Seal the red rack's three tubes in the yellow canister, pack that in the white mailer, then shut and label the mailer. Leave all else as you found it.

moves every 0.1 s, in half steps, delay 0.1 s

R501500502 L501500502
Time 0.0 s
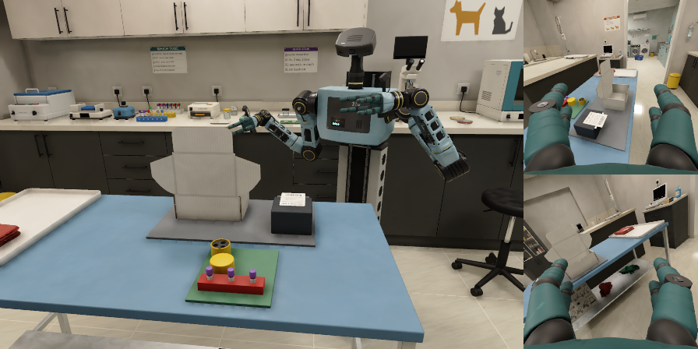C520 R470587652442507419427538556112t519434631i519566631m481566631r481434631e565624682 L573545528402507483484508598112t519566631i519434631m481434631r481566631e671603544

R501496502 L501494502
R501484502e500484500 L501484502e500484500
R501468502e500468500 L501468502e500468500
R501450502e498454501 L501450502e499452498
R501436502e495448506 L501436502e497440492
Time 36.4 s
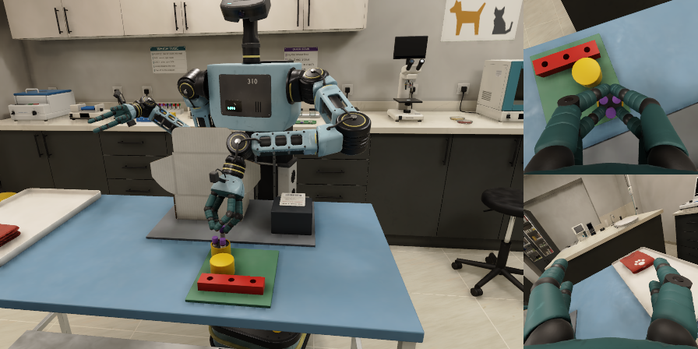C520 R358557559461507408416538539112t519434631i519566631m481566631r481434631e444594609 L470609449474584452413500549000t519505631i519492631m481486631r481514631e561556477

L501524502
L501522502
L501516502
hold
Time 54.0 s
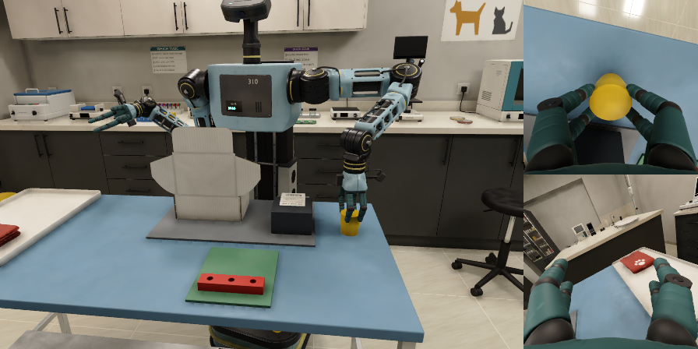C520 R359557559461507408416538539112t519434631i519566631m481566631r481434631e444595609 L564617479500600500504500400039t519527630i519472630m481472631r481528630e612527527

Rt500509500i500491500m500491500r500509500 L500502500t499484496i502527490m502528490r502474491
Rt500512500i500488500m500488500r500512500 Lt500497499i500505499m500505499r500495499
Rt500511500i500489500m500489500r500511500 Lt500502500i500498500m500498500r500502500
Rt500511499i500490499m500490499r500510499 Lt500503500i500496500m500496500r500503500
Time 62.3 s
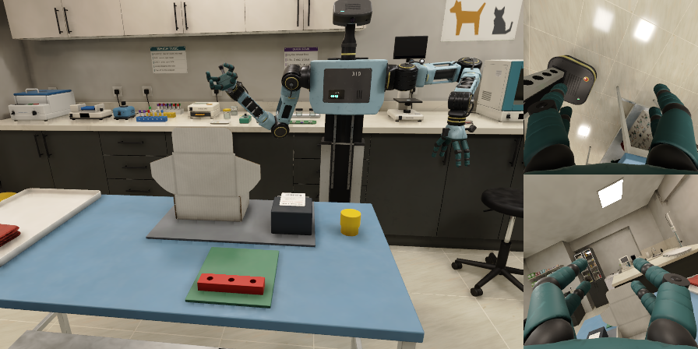C520 R458518600478457412409541503060t519462631i519538631m481538631r481462631e523591678 L681603567500600500522500402112t519566631i519434631m481434631r481566631e720525629

R456368475428496457500e396450508
R446398465435498444500
R437434453448500431500e393430498
R431474439462504423500e394420495
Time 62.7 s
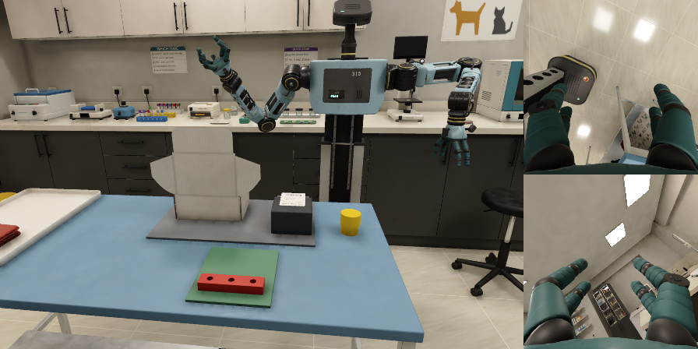C520 R452497597469434432418555483060t519461631i519538631m481538631r481462631e505583680 L681603567500600500522500402112t519566631i519434631m481434631r481566631e720525629

R431518425477510417500e398412491
R437558417493516415500e404404485
R449592418509522416500e412400476
R465618426523528420500e420400470
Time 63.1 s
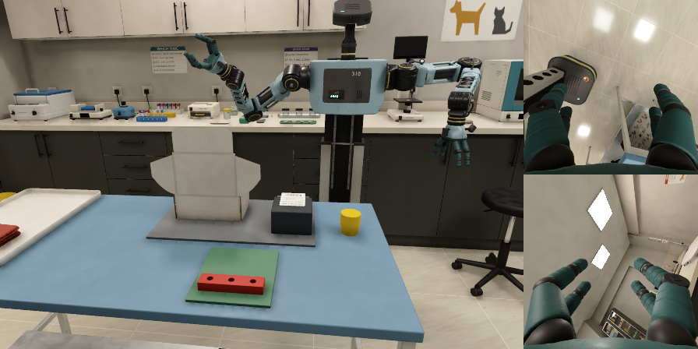C520 R440497586440443444448581474060t519461631i519538631m481538631r481462631e489570679 L681603567500600500522500402112t519566631i519434631m481434631r481566631e720525629

R479634443535534426500e429400466
R494638465542538436500e442408459
R505632486546540448500e452416459
R512616506546538458500e463428460
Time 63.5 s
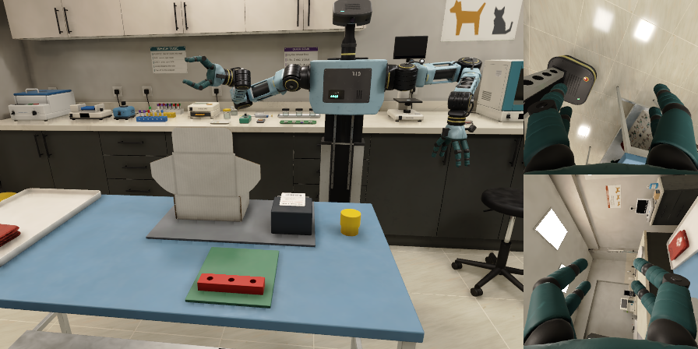C520 R435521575413486453486599496061t519461631i519538631m481538631r481462631e477554674 L681603567500600500522500402112t519566631i519434631m481434631r481566631e720525629

R516596518543536468500e470436460
R516576525539532476500e476444465
R515554526532526483500
R511536522523520488500
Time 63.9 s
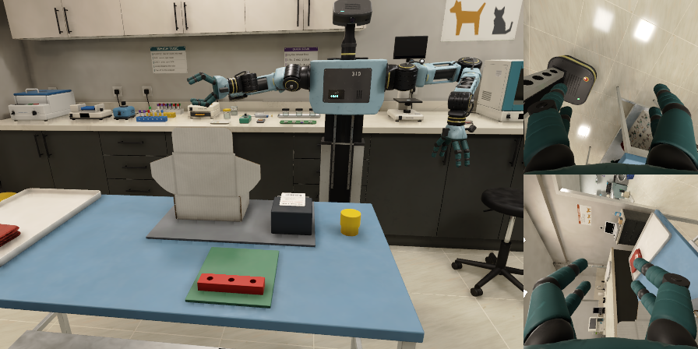C520 R437537578405511471505598520061t519461631i519538631m481538631r481462631e472544668 L681603567500600500522500402112t519566631i519434631m481434631r481566631e720525629

R506518515
hold
hold
hold
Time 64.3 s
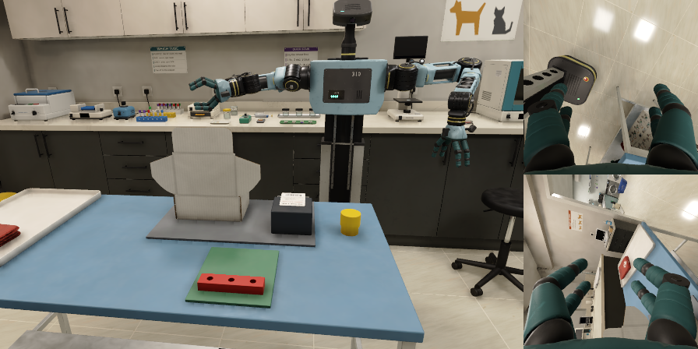C520 R438541580404517479511596527061t519461631i519538631m481538631r481462631e470540665 L681603567500600500522500402112t519566631i519434631m481434631r481566631e720525629

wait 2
R501500502501500502500
R502498503
hold
R501498504
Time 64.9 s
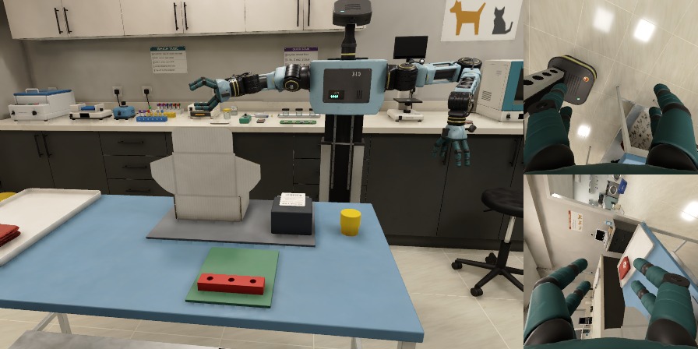C520 R438541580404517479511595528061t519461631i519538631m481538631r481462631e470540665 L681603567500600500522500402112t519566631i519434631m481434631r481566631e720525629

hold
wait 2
R500500503500500497500
R498510504502500496500
R496526508506502488500e503512500
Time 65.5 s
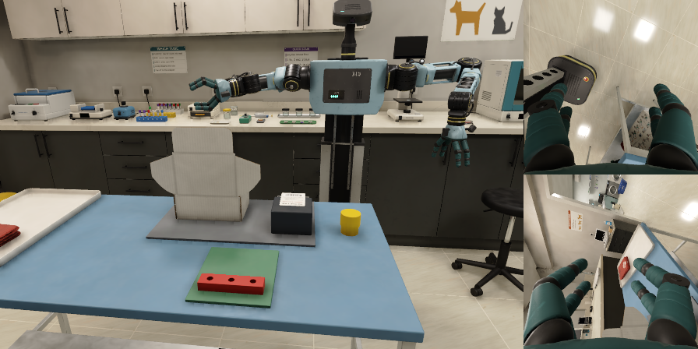C520 R438541580404517479511595528061t519461631i519538631m481538631r481462631e470540665 L681603567500600500522500402112t519566631i519434631m481434631r481566631e720525629

R494550512510504480500e504520502
R497574512516504471500e506530498
R503600510520502460500e509544496
R517622502524498449500e511556492
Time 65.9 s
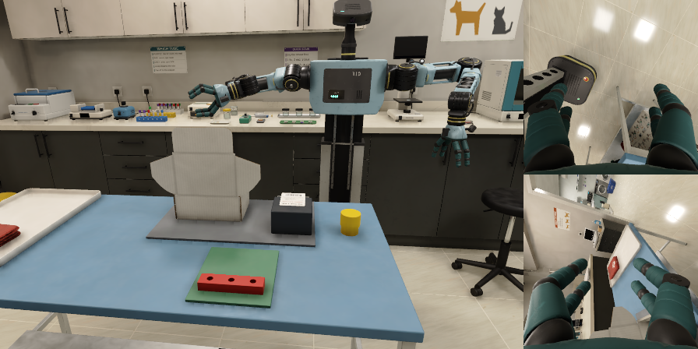C520 R437548582406527481520592533061t519461631i519538631m481538631r481462631e471543665 L681603567500600500522500402112t519566631i519434631m481434631r481566631e720525629

R540640490527490440500e516568481
R568650471531482432500e516572465
R606652451532470426500e519574448
R641642429532458423500e521574432
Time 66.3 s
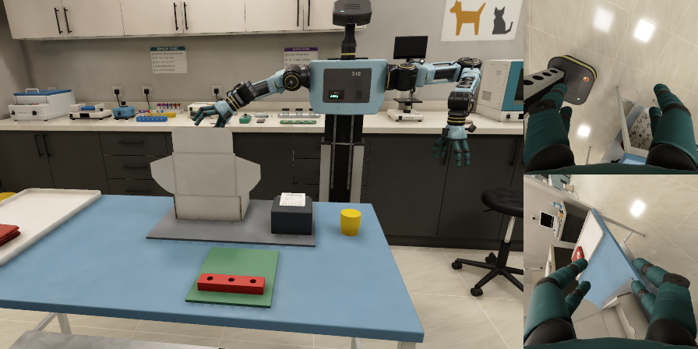C520 R444574580423562485549572549061t519461631i519538631m481538631r481462631e473553663 L681603567500600500522500402112t519566631i519434631m481434631r481566631e720525629

R678624411531444424500e524568412
R708596401529432428500e527558397
R729566398528420434500e529542383
R740534407527414442500e529522373
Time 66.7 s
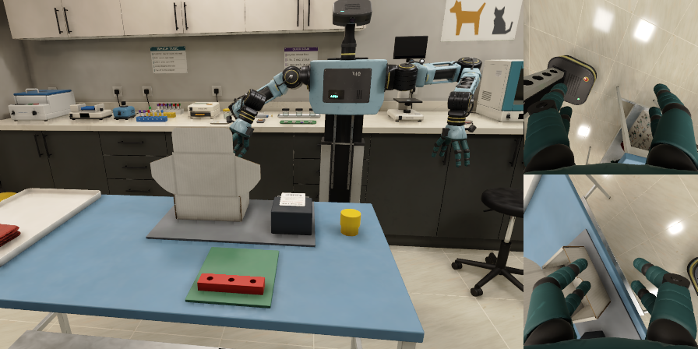C520 R474595565460590481553539575061t519461631i519538631m481538631r481462631e477564649 L681603567500600500522500402112t519566631i519434631m481434631r481566631e720525629

R738508424527410452500e531502369
R725486443525408464500e531484372
R702474463522412473500e531468379
R674468482520418483500e531456392
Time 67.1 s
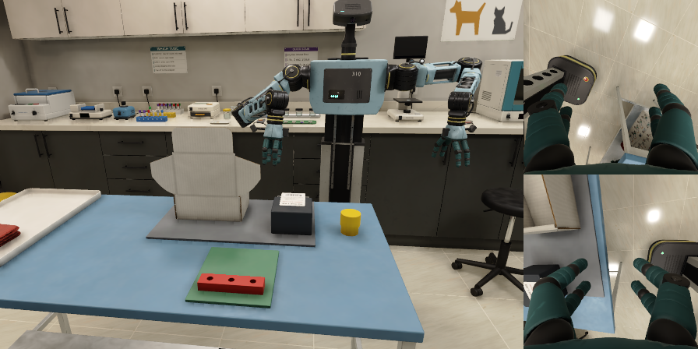C520 R513597553493599485515516598061t519461631i519538631m481538631r481462631e482566628 L681603567500600500522500402112t519566631i519434631m481434631r481566631e720525629

R644466495518426491500e531450404
R614470505518436497500e527448420
R584474509516448501500e523452435
R558480511512462503500e518460451
